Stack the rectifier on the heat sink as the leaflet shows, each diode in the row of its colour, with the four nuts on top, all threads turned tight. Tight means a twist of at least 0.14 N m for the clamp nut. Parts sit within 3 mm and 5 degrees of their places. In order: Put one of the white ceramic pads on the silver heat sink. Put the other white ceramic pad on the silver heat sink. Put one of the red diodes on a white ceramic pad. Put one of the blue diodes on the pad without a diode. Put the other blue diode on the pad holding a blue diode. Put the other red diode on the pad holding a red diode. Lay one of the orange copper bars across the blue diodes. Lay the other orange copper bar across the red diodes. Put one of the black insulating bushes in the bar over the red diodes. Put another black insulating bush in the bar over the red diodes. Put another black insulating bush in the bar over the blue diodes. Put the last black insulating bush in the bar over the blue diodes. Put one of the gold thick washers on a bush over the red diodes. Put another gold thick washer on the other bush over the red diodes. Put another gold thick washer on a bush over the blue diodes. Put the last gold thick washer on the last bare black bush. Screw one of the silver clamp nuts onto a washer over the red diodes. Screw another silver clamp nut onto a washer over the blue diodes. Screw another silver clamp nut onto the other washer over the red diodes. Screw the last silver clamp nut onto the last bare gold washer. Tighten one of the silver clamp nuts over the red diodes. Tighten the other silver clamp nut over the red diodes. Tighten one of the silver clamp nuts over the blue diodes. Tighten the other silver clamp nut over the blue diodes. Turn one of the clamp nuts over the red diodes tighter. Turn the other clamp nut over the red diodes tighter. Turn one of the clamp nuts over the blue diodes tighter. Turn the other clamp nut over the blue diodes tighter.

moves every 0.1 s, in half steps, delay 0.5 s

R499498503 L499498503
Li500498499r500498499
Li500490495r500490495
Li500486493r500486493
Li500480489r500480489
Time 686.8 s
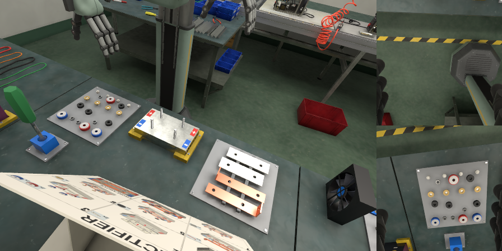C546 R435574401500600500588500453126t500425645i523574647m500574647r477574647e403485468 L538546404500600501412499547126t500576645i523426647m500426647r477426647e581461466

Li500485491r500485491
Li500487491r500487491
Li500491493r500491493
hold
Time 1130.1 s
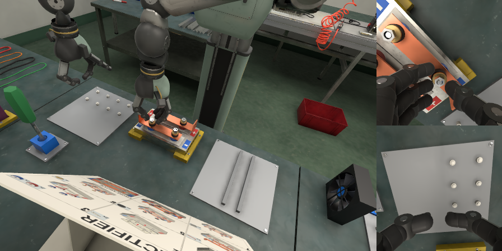C546 R428598380499600499545501589013t500484629i523602629m500514630r477601630e420500450 L488605356499600499404499471014t500516645i523485646m500485647r477485647e559504358

L503498501500382500500e492498506
L503496501501384502500e494502502
L503500501501382502500e494502502
L502500499500384500500e494506502
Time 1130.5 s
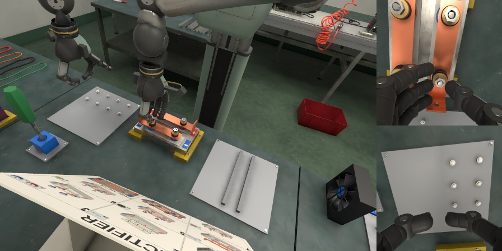C546 R428598380499600499545501589013t500484629i523602629m500514630r477601630e420500450 L488605356501600498472499404014t500516645i523485646m500485647r477485647e558509357

L502498499500384500500e496506502
L503498501501390502500e499508498
L503498501501388502500e501508497
L504498500500388500500e501510497
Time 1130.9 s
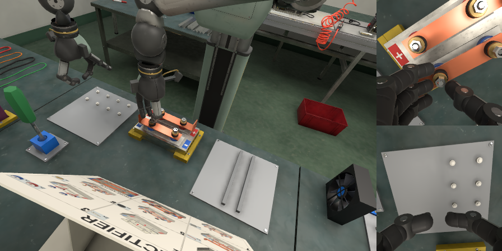C546 R428598380499600499545501589013t500484629i523602629m500514630r477601630e420500450 L488605356502600499557499418014t500516645i523485646m500485647r477485647e557508358

L504498500500390500500e503510497
L503502501500388500500
L503512501501384502500e503534492
L504518500501400502500t500497500i500502500m500503500r500503500e505532491
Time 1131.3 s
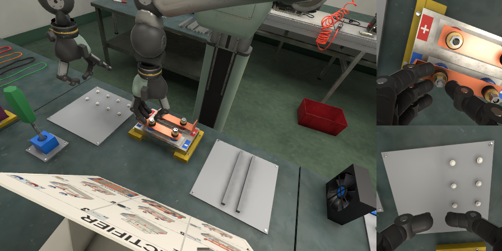C546 R428598380499600499545501589013t500484629i523602629m500514630r477601630e420500450 L488605356502600500598499480014t500516645i523485646m500485647r477485647e557509358

L504510500500446500500t500495500i500504500m500505500r500505500e501514497
L503502501500486500500t500499500m500501500e493496505
Li500504500m500499500r500505500
Lt500500499i500504500r500505500
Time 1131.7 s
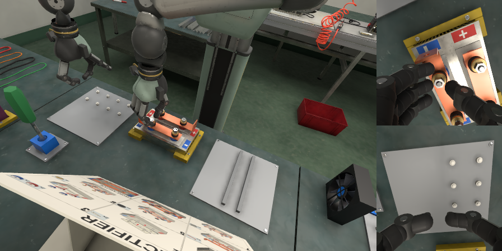C546 R428598380499600499545501589013t500484629i523602629m500514630r477601630e420500450 L488606356500600501572499569014t500516645i523485646m500485647r477485647e558512357

Li500504500r500505500
Li500504500r500505500
L504498500500502500500i500504500
L503498501500508500500t500498499i500500499m500502499r500501499
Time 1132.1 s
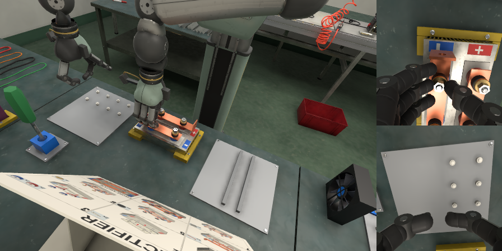C546 R428598380499600499545501589013t500484629i523602629m500514630r477601630e420500450 L488608356500600502544499590012t500515645i523488646m500486647r477489647e559514356

L503498501500528500500t500494498i500501499m500504499r500501499
L503498501500570500500t500490496i500502498m500506498r500503498
L503498503500602500500t500490496i500503499m500506498
L501498502498612501500r500503499e487468514
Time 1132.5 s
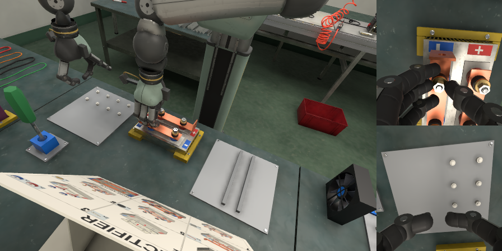C546 R428598380499600499545501589013t500484629i523602629m500514630r477601630e420500450 L488608356500600502544499590013t500516645i523492646m500485647r477494647e559514356

L501498502501616502500m500507498
L499496503500616500500
L499498503500620500500t500492497e483468520
L499498503500618500500i500501500
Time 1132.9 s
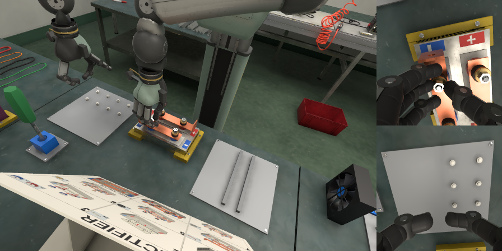C546 R428598380499600499545501589013t500484629i523602629m500514630r477601630e420500450 L488608356500600502567498574011t500514644i523494645m500486647r477497646e558513356

L500496504501616502500
L500498504501618502500t500491497e488466523
L500498504498616501500
L501496506498616501500r500501500
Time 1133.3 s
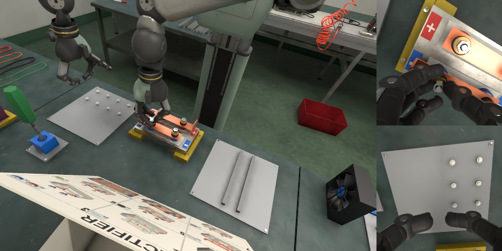C546 R428598380499600499545501589013t500484629i523602629m500514630r477601630e420500450 L488608356502600501599498485010t500514644i523496645m500486647r477499645e556506359

L501498506500618500500m500507498
L501498506500614500500e492488512
L502498506500612500500i500501500e499498503
L505500507500612500500t500490496e500500500
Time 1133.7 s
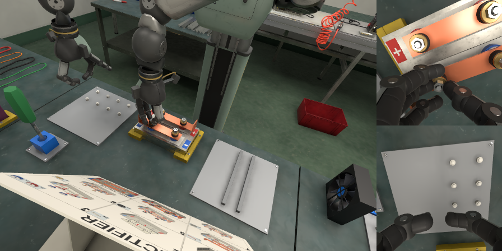C546 R428598380499600499545501589013t500484629i523602629m500514630r477601630e420500450 L488608356502600499551499414010t500514644i523497645m500486647r477499645e554498364

L504500505500612500500m500506498e499498503
L505500502500612500500r500501500e498500501
L505500502500610500500e499502498
L505500502500610500500m500508498e498500501
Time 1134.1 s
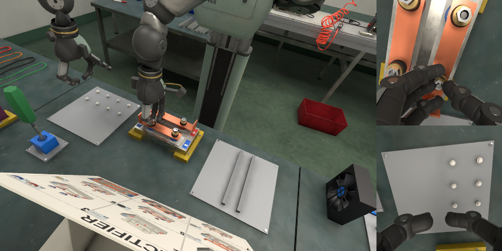C546 R428598380499600499545501589013t500484629i523602629m500514630r477601630e419500450 L488608356501600498466498406007t500513644i523497645m500488646r477500645e552492368

L505500502500610500500e496502502
L504500500500610500500i500501500m500508497e498504501
L504502498498610501500e497506499
L502502499498612501500t500494498i500499500e494504502
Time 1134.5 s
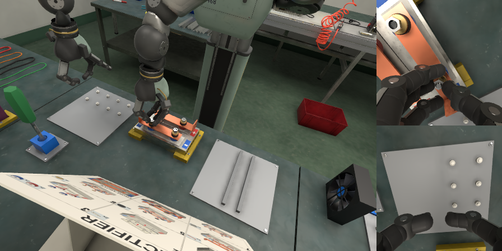C546 R428598380499600499545501589013t500484629i523602629m500514630r477601630e420500450 L488608356499600498407499463008t500512644i523498645m500487647r477501645e552491368

L502500499500612500500t500497500i500498501m500507498r500498501e494504502
L501500497500612500500e497510497
L499502498498612501500t500497499
L498502501499612503500t500498499i500500499m500503499r500500499
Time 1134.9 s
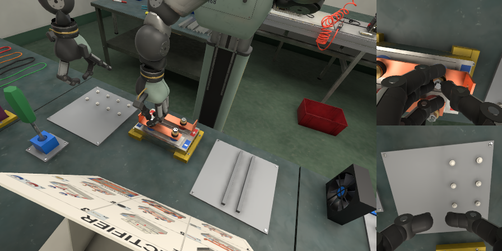C546 R428598380499600499545501589013t500484629i523602629m500514630r477601630e420500450 L488608356499600500411499545007t500511644i523498645m500486647r477501645e553490368

L498500501499614503500t500499499i500501499m500499500r500501499
L498502501500588500500t500500499i500500499
L501502502500540500500i500499500r500499500
Lt500500499i500498500m500499499
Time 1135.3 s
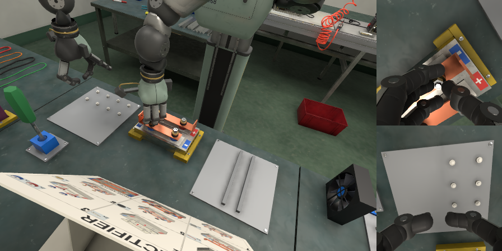C546 R428598380499600499545501589013t500484629i523602629m500514630r477601630e420500450 L489608356499600501475499597008t500512645i523497645m500486647r477500645e552490369

Lt500501500i500497501m500498500r500498501
Lt500504500i500496501m500495500r500496501
Lt500504500m500496500r500496500
L502498499500496500500t500504500m500498500
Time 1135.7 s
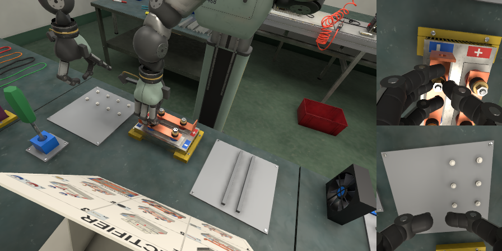C546 R428598380499600499545501589013t500484629i523602629m500514630r477601630e420500450 L488608356500600502543498590011t500513644i523498644m500485647r477500645e549487374

L502494499500460500500t500501500i500495500m500501500r500495500e513520475
L503490501500412500500i500493501m500503500r500491502e530536452
L505484502500388500500t500499501m500504500r500491502e530538454
L507478501500382500500i500495501r500493501
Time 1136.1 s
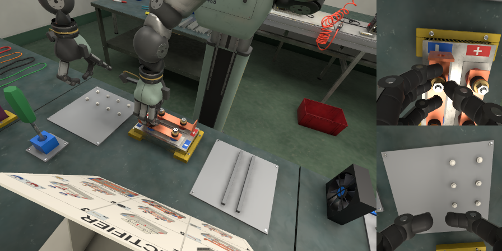C546 R428598380499600499545501589013t500484629i523602629m500514630r477601630e420500450 L488608356500600502544499590014t500515644i523495645m500483647r477498645e549486374

L507476501500382500500
L507478501502382499500r500498500
L510486498502382499500
L514494496500382500500
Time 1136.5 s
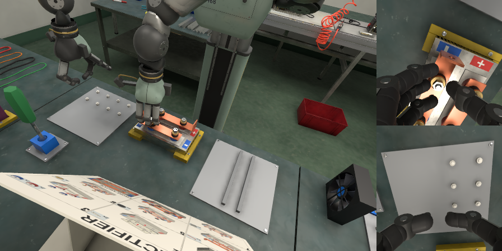C546 R428598380499600499545501589013t500484629i523602629m500514630r477601630e420500450 L488607356499600501513499599018t500518644i523490645m500482647r477493645e552490369

L517500495500382500500
L521500493500382500500
L523498492500382500500e515518485
L525498493500386500500e514514487
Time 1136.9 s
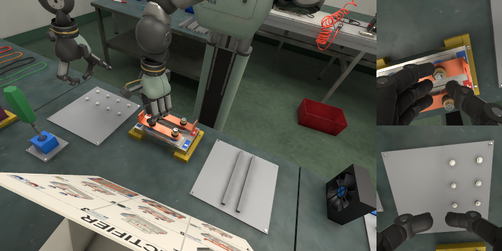C546 R428598380499600499545501589013t500484629i523602629m500514630r477601630e420500450 L489602356498600500423499564015t500517645i523485646m500485647r477486646e558494362

L525498493500386500500e517524484
L527498491502386499500e518522486
L528500488502384499500e516508491
L528500488500382500500e515500494
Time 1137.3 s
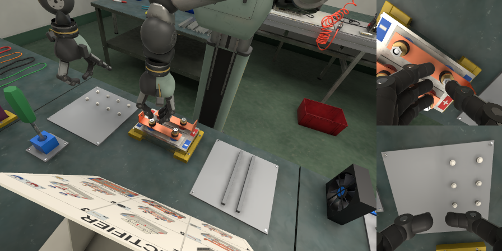C546 R428598380499600499545501589013t500484629i523602629m500514630r477601630e420500450 L492602354499600499402499480014t500517645i523485646m500485647r477486646e562501357

L526498489500380500500e514492496
L524498490500382500500e512490497
L524496490500382500500e513498494
L522498491500382500500e515502494
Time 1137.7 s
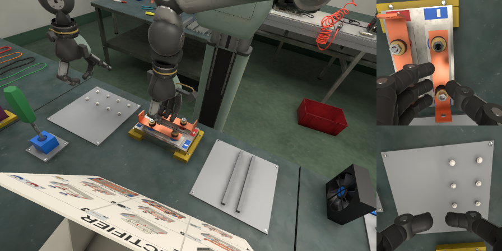C546 R428598380499600499545501589013t500484629i523602629m500514630r477601630e420500450 L497602352500600498443499418014t500517645i523485646m500485647r477486646e567505354

L521500493500382500500e513504494
L517498495500382500500e513504494
L513500494501384502500e510510493
L509506496501382502500e509520492
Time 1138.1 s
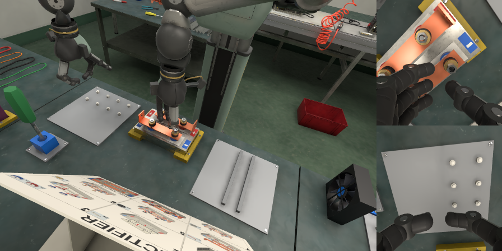C546 R428598380499600499545501589013t500484629i523602629m500514630r477601630e420500450 L503602349502600499540499408014t500517645i523485646m500485647r477486646e571503352

L506512499502382499500e504520494
L504516500502382499500e500520496
L504520500500382500500e503530492
L504522500498384501500t500499500m500501500e509538490
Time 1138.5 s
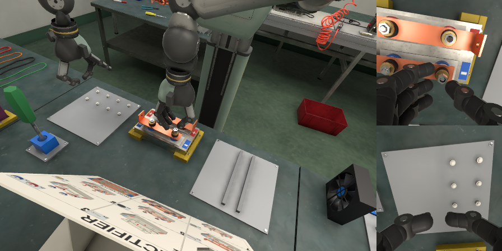C546 R428598380499600499545501589013t500484629i523602629m500514630r477601630e420500450 L506602347502600500593498463014t500517645i523485646m500485647r477486646e574503351

L503516501500420500500t500495500i500504500m500505500r500504500
L503506501500466500500i500505500m500506500
Lt500499500m500501500r500505500
Li500505500r500505500
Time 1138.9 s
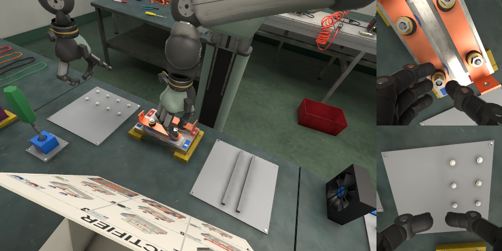C546 R428598380499600499545501589013t500484629i523602629m500514630r477601630e420500450 L507604347501600502587498550014t500517645i523485646m500485647r477486646e576507349

L503500501i500505500m500500499r500505500
Li500505500r500505500
Lt500497499i500500499m500503499r500500499
L503500501500504500500t500493497i500501499m500505499r500501499
